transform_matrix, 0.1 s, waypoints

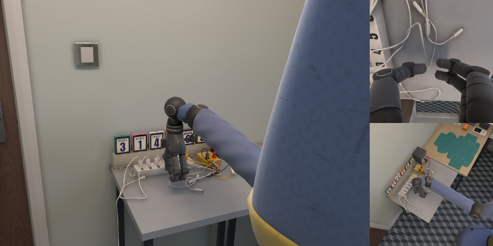R 810 -358 49, 0 1 -100, -94 34 1, 18, tips 0 -21 158, 15 19 160, -15 19 160. Base. Camera 47 349 602, 67 -67 -31, -70 -72 4
matrix: -0.340 -0.940 -0.004 0.810 -0.940 0.340 0.006 -0.358 -0.005 0.006 -1.000 0.049; gripper: 0.018; thumb: 0.000 -0.021 0.158; index: 0.015 0.019 0.160; middle: -0.015 0.019 0.160
base: 0.000 0.000 0.000

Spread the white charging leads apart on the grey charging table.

matrix: -0.323 -0.946 -0.005 0.811 -0.946 0.323 0.007 -0.359 -0.005 0.007 -1.000 0.042; gripper: 0.026; thumb: 0.000 -0.028 0.158; index: 0.015 0.026 0.160; middle: -0.015 0.026 0.160
